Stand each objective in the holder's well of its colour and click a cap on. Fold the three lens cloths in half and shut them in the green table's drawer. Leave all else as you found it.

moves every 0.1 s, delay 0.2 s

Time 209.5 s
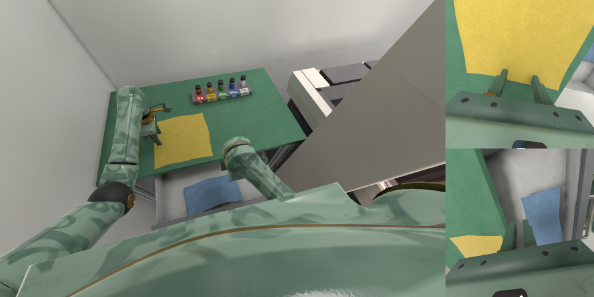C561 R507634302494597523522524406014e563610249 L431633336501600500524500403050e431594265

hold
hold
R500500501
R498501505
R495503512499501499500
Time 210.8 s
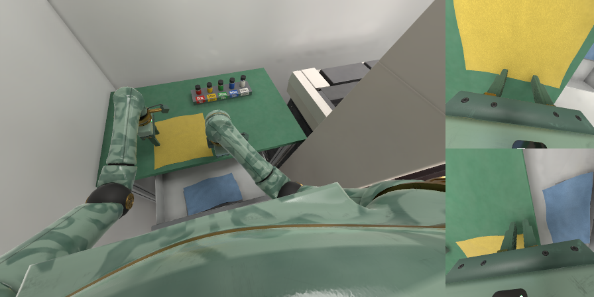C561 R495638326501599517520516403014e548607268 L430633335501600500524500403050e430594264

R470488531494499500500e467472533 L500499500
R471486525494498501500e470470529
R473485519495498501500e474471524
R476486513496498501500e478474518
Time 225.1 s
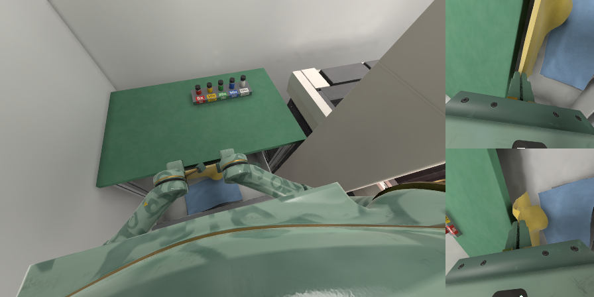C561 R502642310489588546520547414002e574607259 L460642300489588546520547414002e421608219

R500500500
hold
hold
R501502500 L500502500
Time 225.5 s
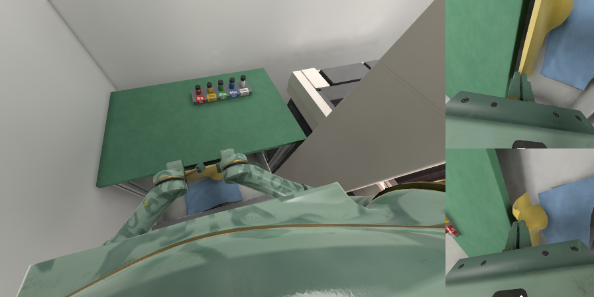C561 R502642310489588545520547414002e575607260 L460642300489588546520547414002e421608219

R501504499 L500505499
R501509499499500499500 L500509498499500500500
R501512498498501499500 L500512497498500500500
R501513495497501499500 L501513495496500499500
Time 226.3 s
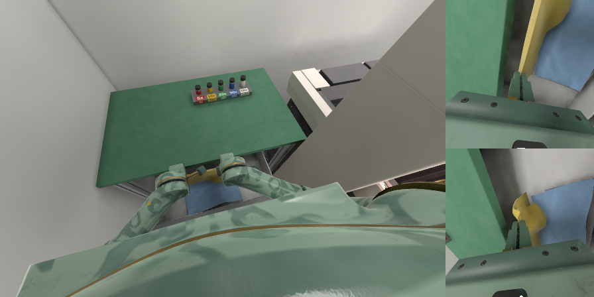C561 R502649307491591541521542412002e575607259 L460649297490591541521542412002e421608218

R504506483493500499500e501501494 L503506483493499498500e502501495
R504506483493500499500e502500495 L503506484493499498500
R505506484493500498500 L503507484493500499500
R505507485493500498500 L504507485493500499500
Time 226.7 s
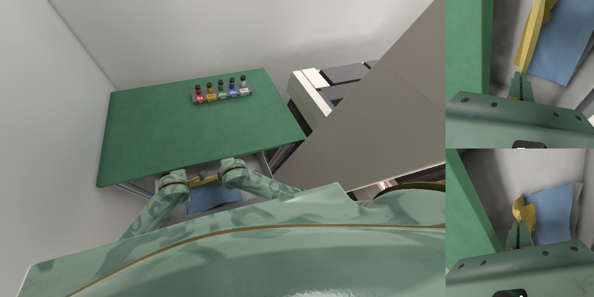C561 R504652300492594532521533408002e575608256 L462652290492594532522533408002e422608216

R504508485493500498500 L504508485493500499500
R504509486494500498500 L503509485493500498500
R503509486494500498500 L503509485494500498500
R504509485493500498500 L503509485494500498500
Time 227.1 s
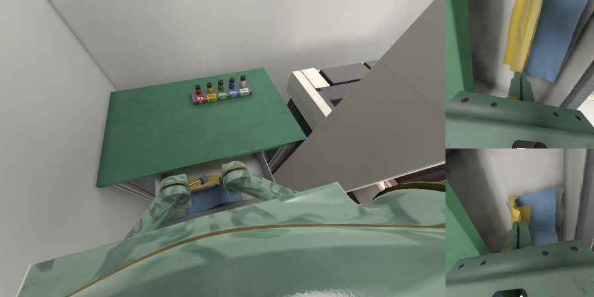C561 R505655294495597523522523405002e575608253 L463655284494597523522523405002e424609213

R504509485493500498500 L503509486493500499500
R504510486494500498500 L504510486493500499500
R504511485494500498500 L504511485493500499500
R504512484493500499500 L503512484494500498500
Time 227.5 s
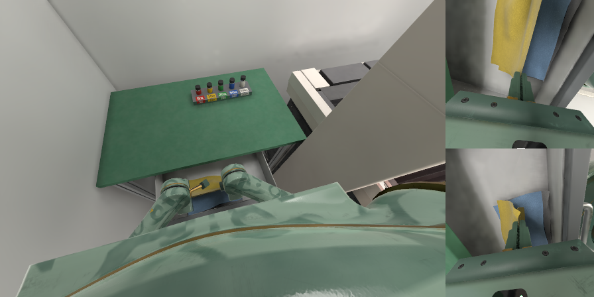C561 R507659288497599514523514404002e574609251 L465659278497599513523514404002e425609211

R504512484493500499500 L503512484494500498500
R504511486494500499500 L503512485494500499500
R504510488496500499500 L503510488495500499500
R503507492497500499500 L502507491
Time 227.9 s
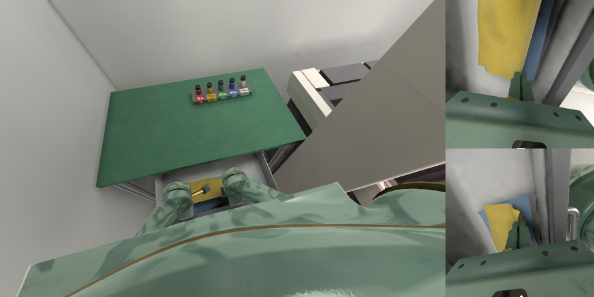C561 R508664282499600504523504403002e575609249 L466664272499600505523505403002e426609209

R502504495498500499500 L501504495498500500500
L500502497
hold
R500500500
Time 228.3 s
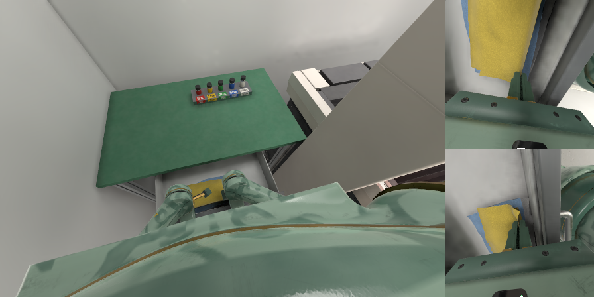C561 R509667279500600500523500403002e575609248 L467667269500600500523500403002e427609208

hold
R500500500500500500512 L500499500500500500512
hold
L500500500
hold
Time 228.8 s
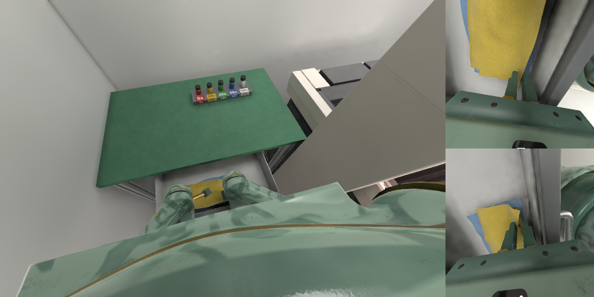C561 R509667279500600500523500403014e575609248 L467667269499600500523500403014e427609208

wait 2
R500499499 L500499500
R500496499 L500496500
R500492500 L500492500
R500484501 L500484500
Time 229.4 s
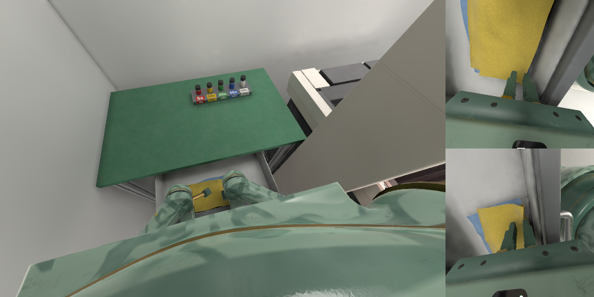C561 R509667279500600500523500403014e575609248 L467667269499600500523500403014e427609208

R500477501 L500477501
R499472501 L500472502
R499470503 L500470503
R498470507502500500500 L499470506502500500500
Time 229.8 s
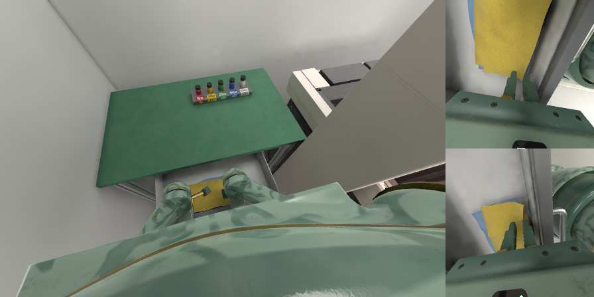C561 R509661279500600500523500403014e574609246 L467661269500600500523500403014e428609207

R497472510506500501500 L498472510505500501500
R496476513508500502500 L497475513508500502500
R497480513508500502500 L497480514508500503500
R498486511506500501500 L497486511506500502500
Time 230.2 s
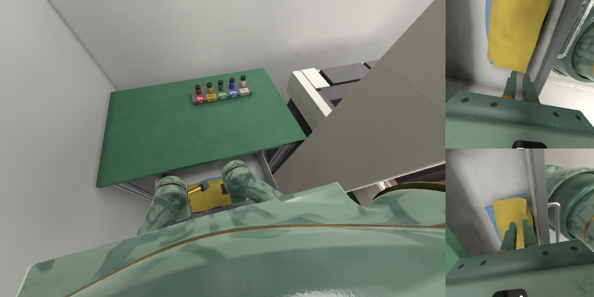C561 R509648282499600504523504403014e570609243 L466649271500600504523504403014e433609206

R498491506504500500500 L498492507504500501500
R499496503 L499496503
hold
R500500500
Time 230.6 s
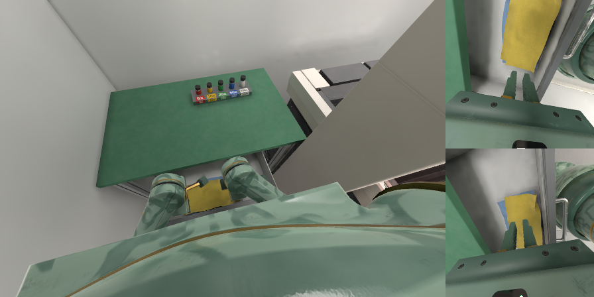C561 R508642286497599513523513404014e569610244 L465642276497599513523514404014e433609208

hold
B499500500
B491500500
B476500500
B460500500
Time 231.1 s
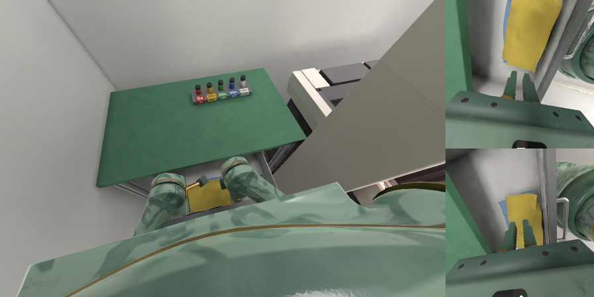C561 R507642286497599513523514404014e569610244 L465642276497599514523514404014e434609208

B451500500
B450500501
B457500501
B469500500
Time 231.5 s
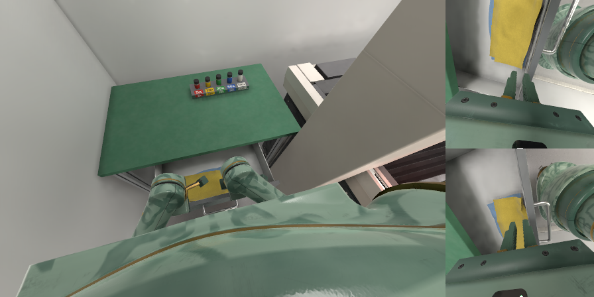C561 R507642286497599513523514404014e568610244 L465642276497599514523514404014e434610208

hold
hold
hold
hold
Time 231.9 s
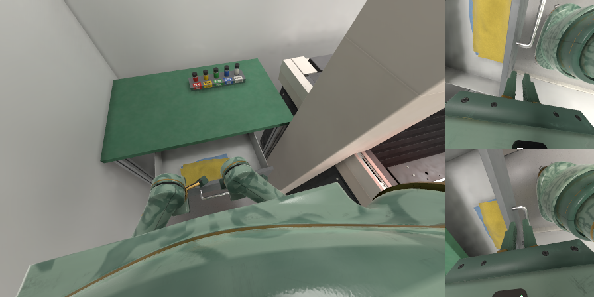C561 R507642287497599514523514404014e568610245 L465642277497599514523514404014e433610209

hold
hold
hold
R499502499500500500514
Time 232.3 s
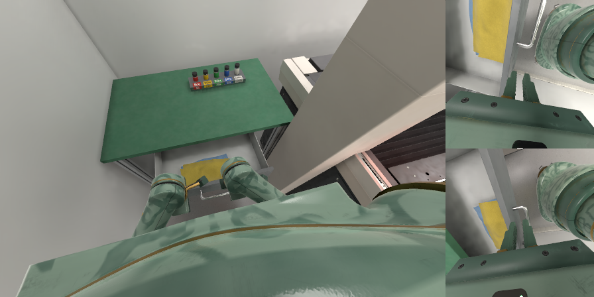C561 R507642286497599514523514404014e568610244 L465642276497599514523514404014e433610208

R498505498
R495511496
R493516495
R492519494
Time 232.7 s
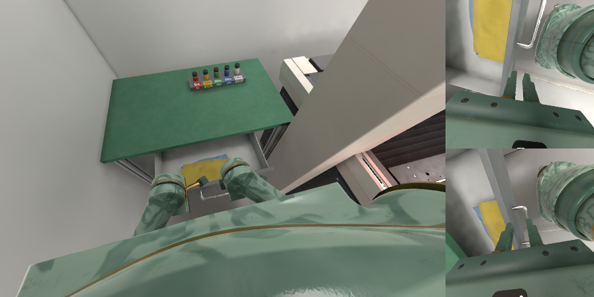C561 R507643286497599513523514404028e569610245 L465642276497599514523514404014e434609208

R491521493
R491523494500500501500
R492523496
R495524498
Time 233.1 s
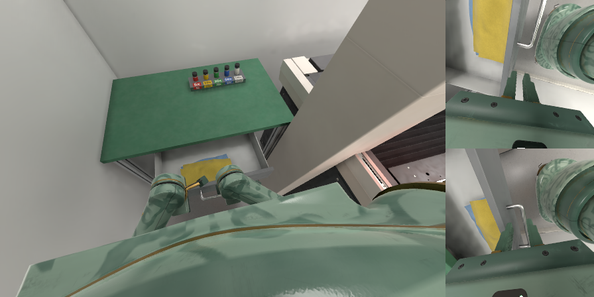C561 R504651283498599513523514404028e570610247 L465642276497599514523514404014e434609208

R497524499
R498522501
R498519502
R499514502
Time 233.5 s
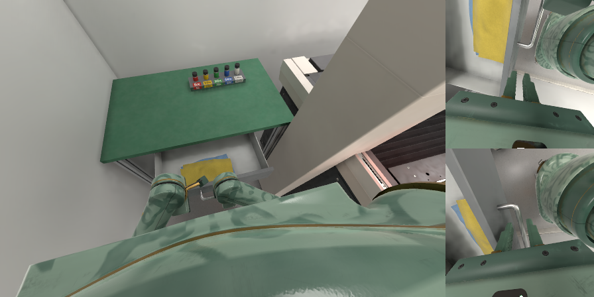C561 R501661282497599513523514404028e571609250 L465642276497599514523514404014e434609208

R500508501
R500503500
hold
hold
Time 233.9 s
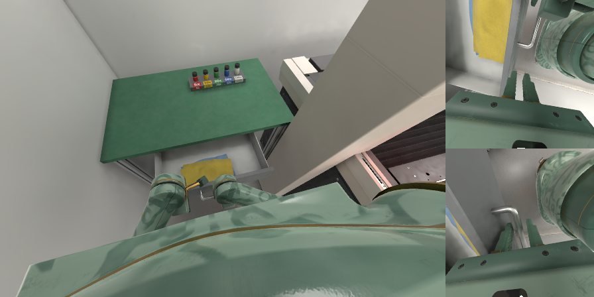C561 R501667283497599513523514404028e571609252 L465642276497599514523514404014e434609208

hold
R501499500500500500495
hold
R500500500500500500495
R500500500500500500495
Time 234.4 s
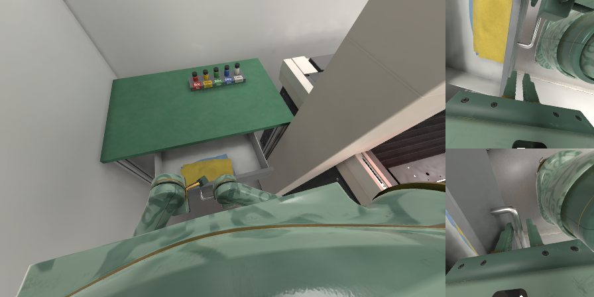C561 R501668283497599513523514404027e571609252 L465642276497599514523514404014e434609208

R500500500500500500495
R500500500500500500495
R500500500500500500495
R500500500500500500496
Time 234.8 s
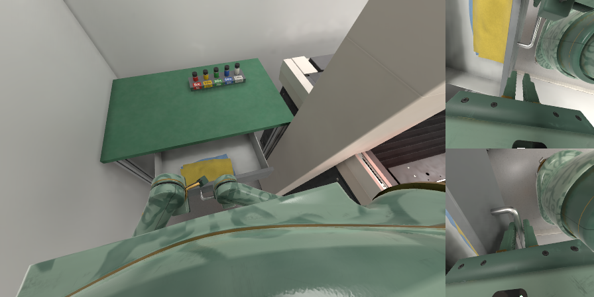C561 R501668283497599513523514404017e571609252 L465642276497599514523514404014e434609208

R500500499500500500497
hold
R500500499500500500497
R500500499500500500497
R500500499500500500497
R500500499500501500497
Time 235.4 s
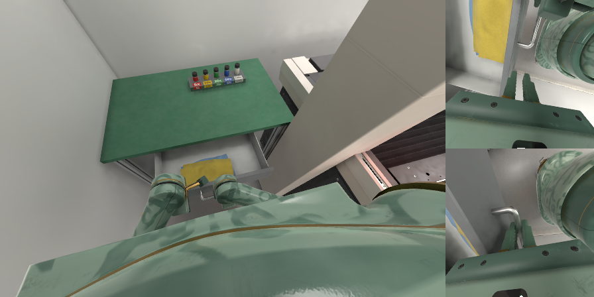C561 R501668283497599514523514404012e571609252 L465642276497599514523514404014e434609208

R500500499500501500497
R500500499500501500505
R500500500
R499500502501501501500
R498500506503501501500
R497499511505501501500
R496499516506501502500
R495499518507501502500
R495499519508502502500
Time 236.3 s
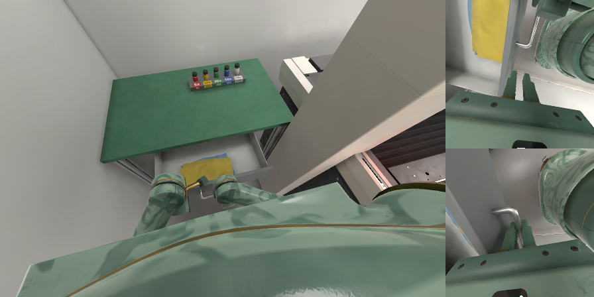C561 R500668285496598517523517404012e571609253 L465642276497599514523514404014e433609208

R495499519509502502500
R495499519509501502500
R496499518508501502500
R496499518508501502500
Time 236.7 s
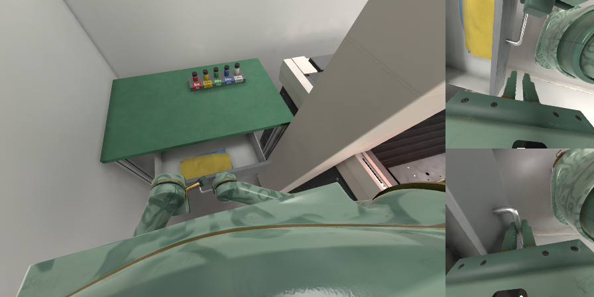C561 R498668293493596527522528407012e571609256 L465642276497599514523514404014e433610208

R496499519508501502500
R496499518508501502500
R496499518508501502500
R496499518508501502500e498498509
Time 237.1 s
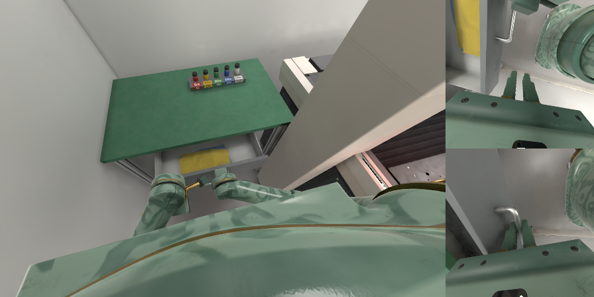C561 R497667300490592538522539411012e571608259 L465642276497599514523514404014e434609208

R496499518508501502500e498498510
R496499519508501502500
R496499518508501502500
R496499518508502502500
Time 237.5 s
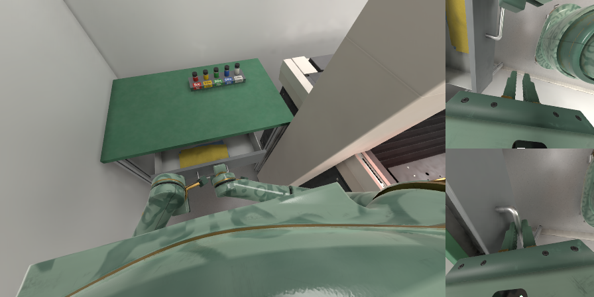C561 R495667307488587548520550416012e571607263 L465642276497599514523514404014e433609208

R496499518508501502500
R496499518508501502500
R496499518508501502500
R496499518508501502500
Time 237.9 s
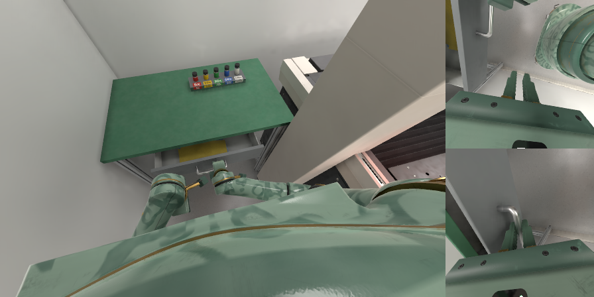C561 R493667315486580558519560422012e570607266 L465642276497599514523514404014e433609208

R496499518508501502500
R496499517508501503500
R496499517508501503500
R496499518508501502500
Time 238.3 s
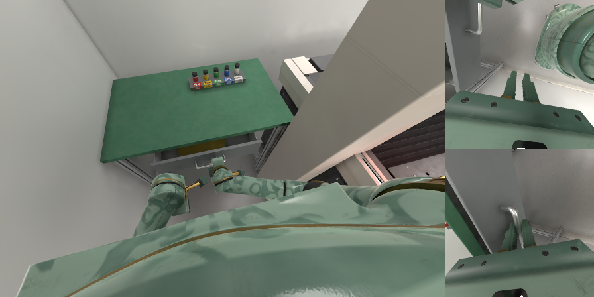C561 R491667322484573567517569429012e568607268 L465642276497599514523514404014e433609208

R496499520508501502500
R496499520507501502500
R496499519506501502500
R497499516505501502500
